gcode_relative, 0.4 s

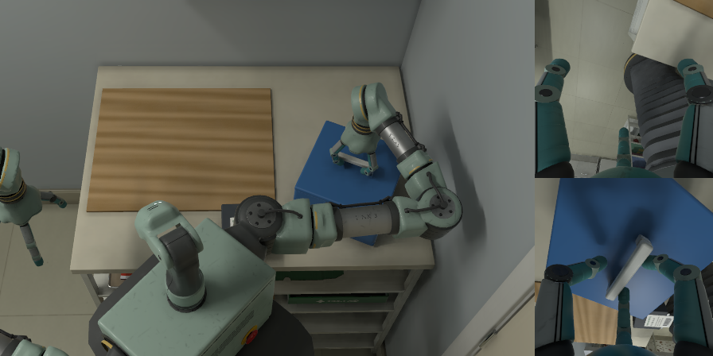R 51 -605 1009, 1 -3 -100, -29 96 -3, 53, tips 0 -34 147, 30 18 146, -30 18 146. L 449 56 1085, 0 0 -100, 0 -100 0, 142, tips 0 82 147, 71 -41 147, -71 -41 147. Base. Camera -339 267 2362, 32 -43 -84, -76 -65 4

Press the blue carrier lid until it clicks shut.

T1 G91 G1 X-2.2 Y2.4 Z-2.5 A1.4 B0.4 C0.5 S50.6
